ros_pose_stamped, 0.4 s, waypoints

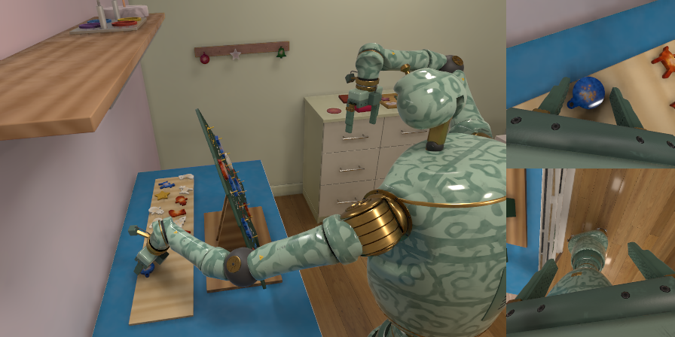R 399 -153 400, 1 2 -100, -4 -100 -2, 110. L 675 549 35, 52 23 -82, 41 -91 0, 63. Base. Camera -238 787 862, 69 -53 -49, -63 -78 -4
right_pose: {position: {x: 0.3988, y: -0.1530, z: 0.3999}, orientation: {x: -1.000, y: 0.020, z: -0.004, w: 0.012}}
right_gripper: {position: 0.1100}
left_pose: {position: {x: 0.6749, y: 0.5489, z: 0.0352}, orientation: {x: -0.933, y: -0.201, z: -0.292, w: 0.063}}
left_gripper: {position: 0.0626}
base: {forward: 0.0000, left: 0.0000, turn_left: 0.000}

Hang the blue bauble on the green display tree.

right_pose: {position: {x: 0.3987, y: -0.1534, z: 0.4001}, orientation: {x: -1.000, y: 0.020, z: -0.004, w: 0.012}}
left_pose: {position: {x: 0.6753, y: 0.5483, z: 0.0243}, orientation: {x: -0.933, y: -0.201, z: -0.293, w: 0.063}}
left_gripper: {position: 0.0226}
